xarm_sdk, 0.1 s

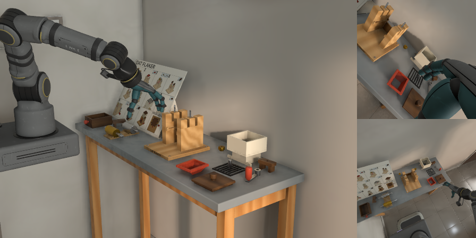R 298 -339 234, 1 1 -100, 100 7 1, 81, tips 13 -18 99, 18 95 101, 3 96 101. Base. Camera -382 -1525 610, 54 79 -28, 83 -56 -1
arm.set_servo_cartesian([298.1, -338.7, 234.0, 179.4, -0.3, 93.9])
arm.set_gripper_position(850)
arm.move_thumb(12.7, -18.2, 98.8)
arm.move_index(18.0, 94.7, 100.5)
arm.move_middle(3.3, 95.7, 101.1)
base.move(0.0, 0.0, 0.0)

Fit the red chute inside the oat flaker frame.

arm.set_servo_cartesian([343.3, -340.9, 189.3, 178.7, 0.1, 94.8])
arm.move_thumb(12.7, -17.2, 99.3)
arm.move_index(18.0, 95.1, 101.1)
arm.move_middle(3.3, 96.5, 101.6)
